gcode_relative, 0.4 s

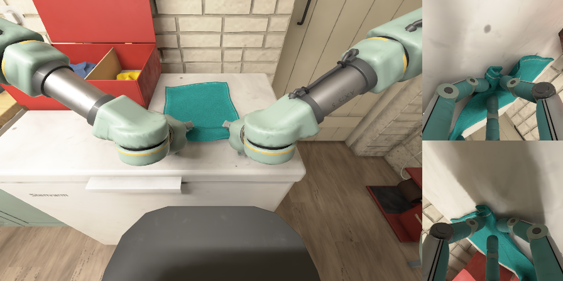R 464 -80 24, 69 5 -72, -38 88 -30, 21, tips 0 -21 147, 13 8 145, -18 10 147. L 462 96 24, 69 -5 -72, 38 88 30, 22, tips 0 20 146, 12 -7 145, -20 -11 147. Base. Head 0 48. Camera 104 0 401, 67 0 -75, 0 -100 0

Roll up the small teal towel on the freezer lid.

T1 G91 G1 X-1.2 Y0.2 Z0.8 A0.0 B0.0 C0.0 S38.6
T1 M100 (thumb) 0.0 -2.1 0.1
T1 M100 (index) 7.9 4.0 -0.2
T1 M100 (middle) -2.3 1.8 -0.5
T2 G91 G1 X-0.4 Y-0.1 Z1.4 A0.0 B0.0 C0.0 S38.7
T2 M100 (thumb) 0.0 2.5 0.2
T2 M100 (index) 8.2 -3.9 -0.5
T2 M100 (middle) -1.9 -0.7 -0.5
